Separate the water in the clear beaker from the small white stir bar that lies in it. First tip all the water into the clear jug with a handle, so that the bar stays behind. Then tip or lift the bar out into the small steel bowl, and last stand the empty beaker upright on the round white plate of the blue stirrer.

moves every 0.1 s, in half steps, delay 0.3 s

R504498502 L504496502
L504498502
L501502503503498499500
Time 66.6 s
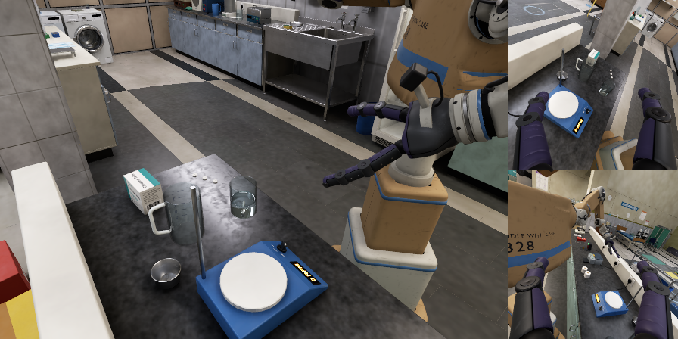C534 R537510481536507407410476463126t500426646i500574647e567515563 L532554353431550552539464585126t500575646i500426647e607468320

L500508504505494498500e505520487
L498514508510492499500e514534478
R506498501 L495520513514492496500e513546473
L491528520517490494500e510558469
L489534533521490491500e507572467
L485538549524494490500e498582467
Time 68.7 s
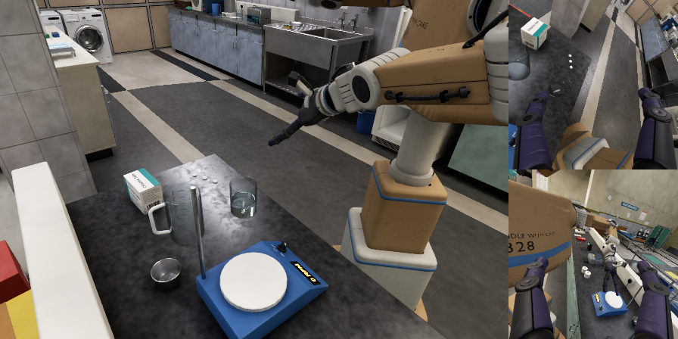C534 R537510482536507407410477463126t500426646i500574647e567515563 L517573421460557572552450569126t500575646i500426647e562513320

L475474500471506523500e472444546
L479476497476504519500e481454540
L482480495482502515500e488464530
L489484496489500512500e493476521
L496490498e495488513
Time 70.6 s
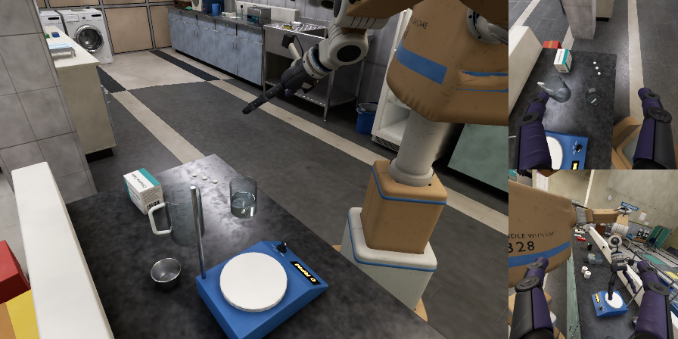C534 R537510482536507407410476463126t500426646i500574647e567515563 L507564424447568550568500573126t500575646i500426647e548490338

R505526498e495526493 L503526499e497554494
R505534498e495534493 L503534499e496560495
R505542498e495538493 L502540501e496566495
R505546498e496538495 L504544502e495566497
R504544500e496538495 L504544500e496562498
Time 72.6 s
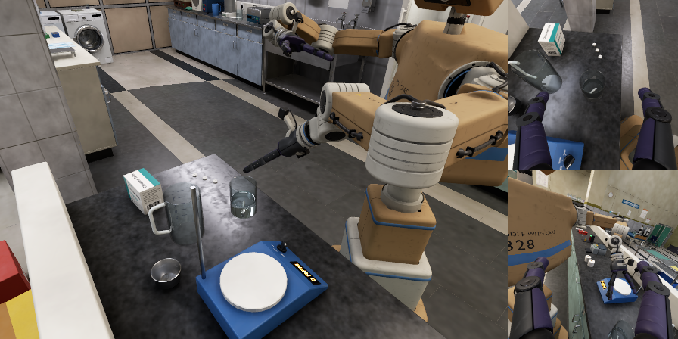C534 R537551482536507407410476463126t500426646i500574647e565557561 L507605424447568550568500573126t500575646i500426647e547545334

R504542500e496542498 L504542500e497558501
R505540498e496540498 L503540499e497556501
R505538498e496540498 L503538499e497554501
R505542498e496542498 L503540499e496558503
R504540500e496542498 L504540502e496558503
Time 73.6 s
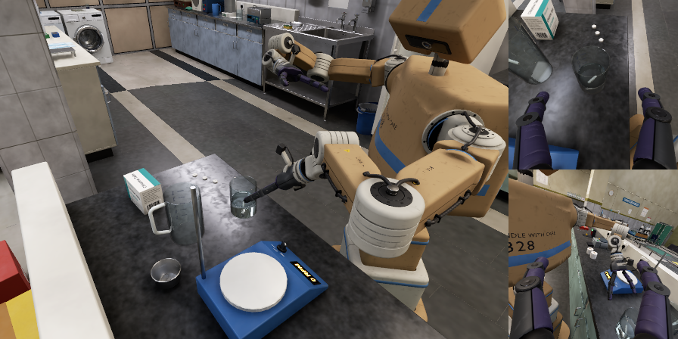C534 R537576482536507407410477463126t500426646i500574647e565584561 L507629424447568550568500573126t500575646i500426647e546577334

hold
hold
R504498500 L494506506t500498500i500502500
L485516515t500495500i500505500
L472530526499500502500t500495500i500505500
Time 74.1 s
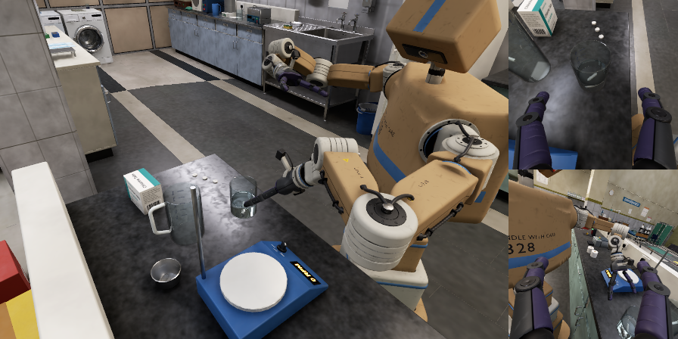C534 R537578482536507407410476463126t500426646i500574647e564586561 L507631424447568550568500573126t500575646i500426647e546581334

L459542537t500490500i500509500
L452552542t500497501i500506502
L452554542t500489502i500518503
L465542531t500499499i500503499
L479528522t500494499i500505498
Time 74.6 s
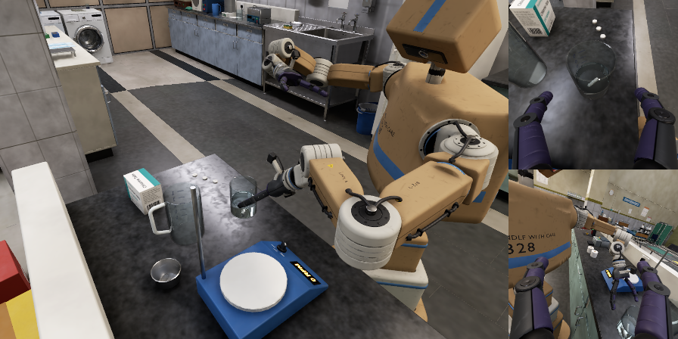C534 R537578482536507407410476463126t500426646i500574647e564586561 L499639430447568550568500573114t500565646i500435647e542589342

L487518516t500500499i500501500
L491512511t500487502i500519501
L497504505t500498499i500501499
Lt500495500i500507499
Lt500503498i500491498
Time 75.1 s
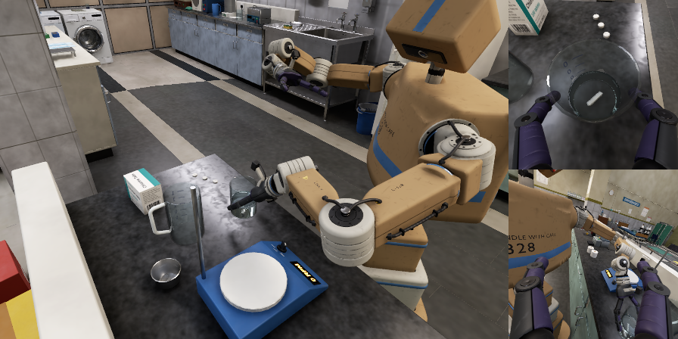C534 R537578482536507407410476463126t500426646i500574647e565586561 L491649437447568550568500573099t500559647i500444648e540595348

Lt500498499i500503499
Lt500489499i500509499
Lt500486500
Lt500495500i500505500
Lt500485499i500521498
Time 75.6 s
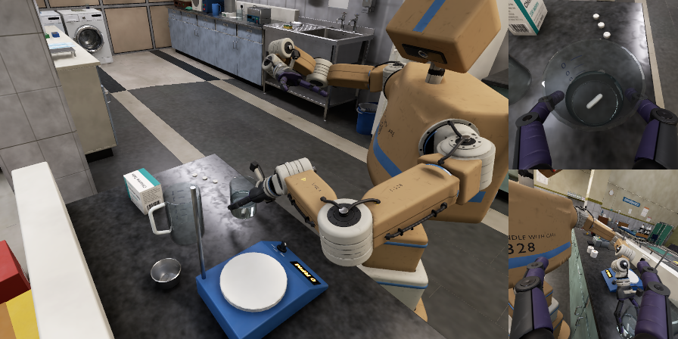C534 R537578482536507407410476463126t500426646i500574647e565586561 L490650438447568550568500573087t500553646i500450647e540595348

L501498498t500474496i500537492
Lt500468494i500545488
Lt500467494i500545487
Lt500466494
Lt500467494
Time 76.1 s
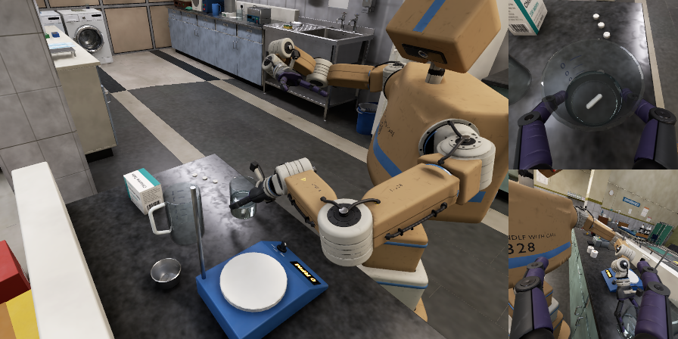C534 R537578482536507407410476463126t500426646i500574647e564586561 L490650438447568550568500573075t500547646i500456646e540595348

Li500544488
L503496499
L503488499
R505498498 L500476500
L496456500500496500500
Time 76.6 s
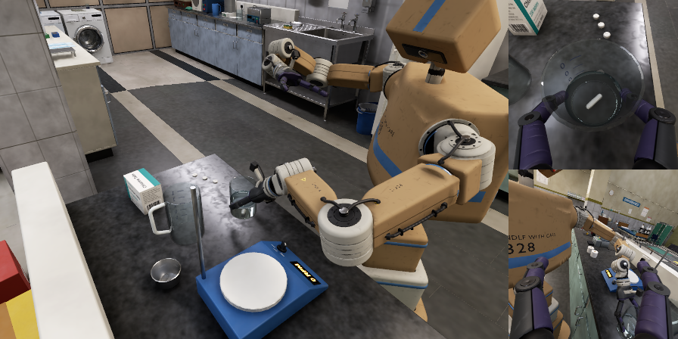C534 R537578482536507407410476463126t500426646i500574647e564586561 L490650438447568550568500573074t500547646i500456646e540595348

L491440500500492500500
L476424498500488500500
L464416499501482498500t500469494i500543488
L455418498503474495500
L455430498508470490500
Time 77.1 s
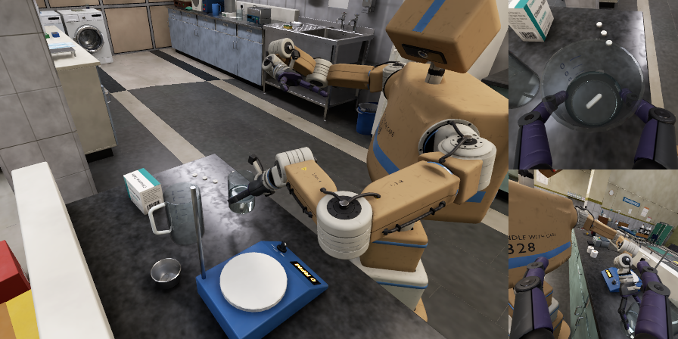C534 R537578482536507407410476463126t500426646i500574647e565586561 L488640437445568548565500576074t500546646i500456646e537587350

L456438496510466490500
L461448497510466490500
L465458497512468491500
L468462496512468491500
L468468496514470492500
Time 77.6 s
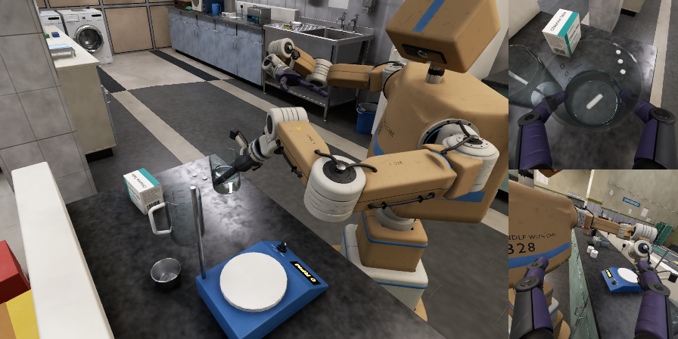C534 R537578482536507407410476463126t500426646i500574647e565586561 L475622436439570537543491590074t500546646i500456646e533575361

L468474496516468493500
L471480495516468493500
L471482495515468494500
L472488496516470495500
L472492496518470496500
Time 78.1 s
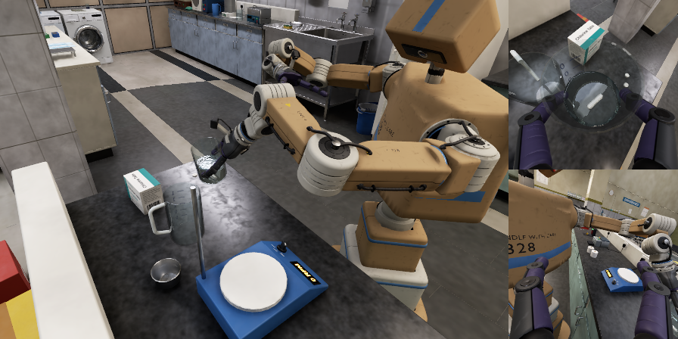C534 R537578482536507407410476463126t500426646i500574647e565586561 L465614435436572527513475596074t500546646i500456646e531571369

L472494496517470498500
L474494497517470498500
L475496495519470499500
L477496496518472501500
L480496496516476500500
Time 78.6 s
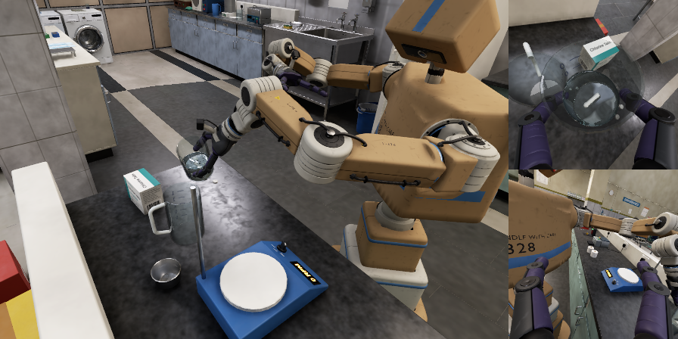C534 R537578482536507407410476463126t500426646i500574647e565586561 L457613434433572520487462591074t500546646i500456646e531570375

L486494497512482500500
L490496497508486502500
L496496498505492503500i500542489
hold
hold
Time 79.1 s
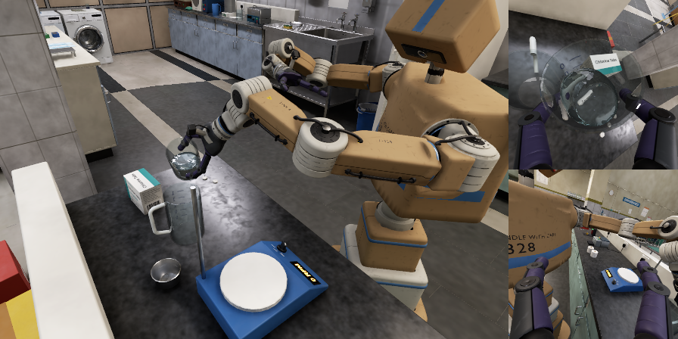C534 R537578482536507407410476463126t500426646i500574647e565586561 L449612434430570514464449578074t500546646i500456646e531571381

hold
hold
hold
hold
hold
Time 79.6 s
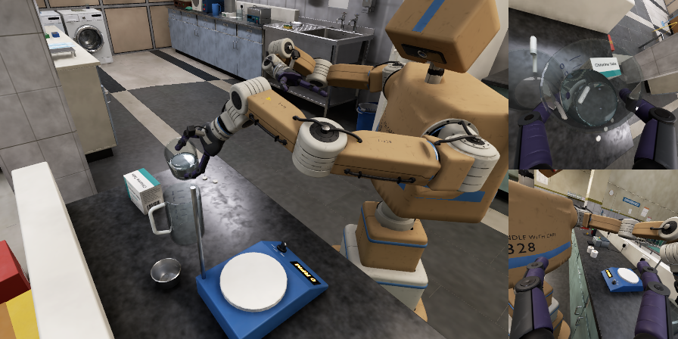C534 R537578482536507407410476463126t500426646i500574647e565586561 L449612434429569513463447576074t500546646i500455646e531571381

L505494496509498500500
L503492495518498501500
L502492492529500502500
L502490488537502504500
L503490486539502503500
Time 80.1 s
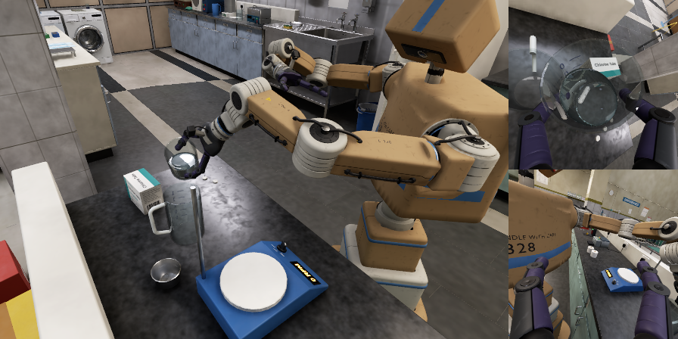C534 R537578482536507407410476463126t500426646i500574647e565586561 L449612433429568515462444574074t500546646i500455646e531572378

L504490489539500503500
L505492498539500503500
L504496505539500503500
L503500506538502505500
L503502504538502505500
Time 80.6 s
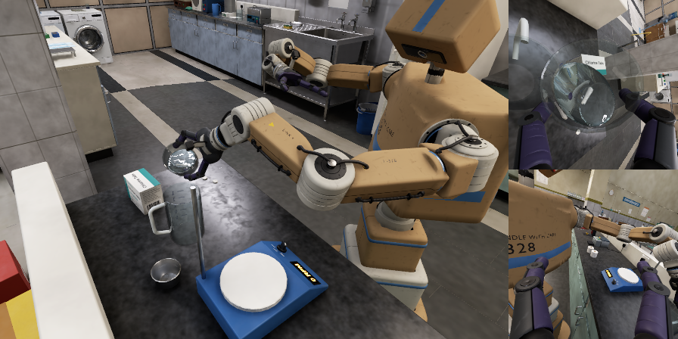C534 R537578482536507407410476463126t500426646i500574647e565586561 L449610432427557537464422551074t500546645i500455646e533583361

L503498499535500503500
L504496493530500503500
L505494491528500504500
L504494493528500504500
L503494490528500504500
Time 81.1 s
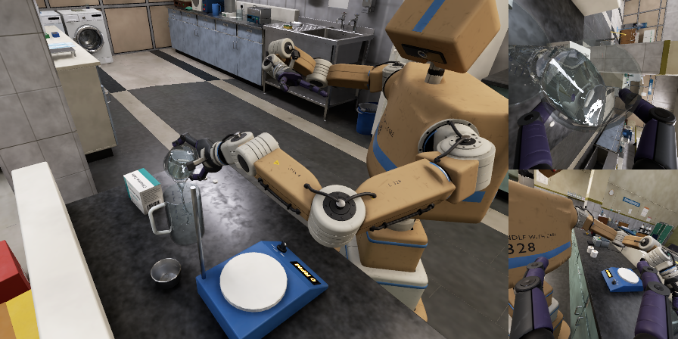C534 R537578482536507407410476463126t500426646i500574647e565586561 L448611433425539554467408521074t500546645i500455646e538595352

L505494491528502504500
L505494491524502502500
L502494492520500502500
L503496495515500501500
L503496495512500502500
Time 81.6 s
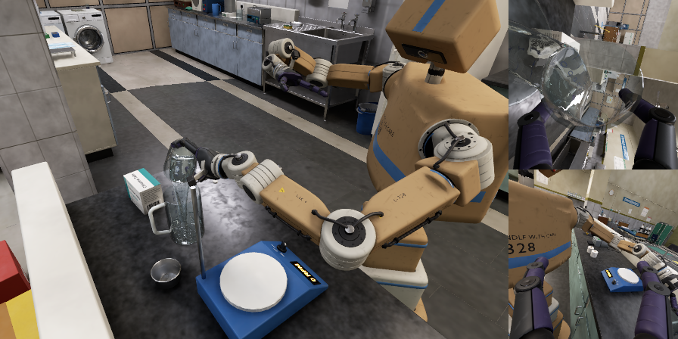C534 R537578482536507407410476463126t500426646i500574647e565586561 L449609431425522562469405497074t500546645i500455646e542603348

hold
L504498497
hold
hold
hold
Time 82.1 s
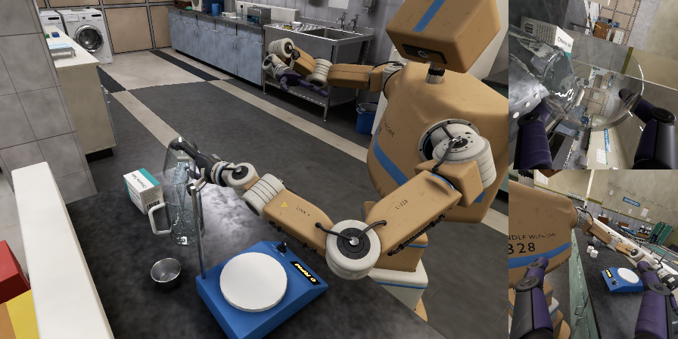C534 R537578482536507407410476463126t500426646i500574647e565586561 L449609430424514564471405486074t500546645i500455646e544606347

hold
hold
hold
hold
L503496504
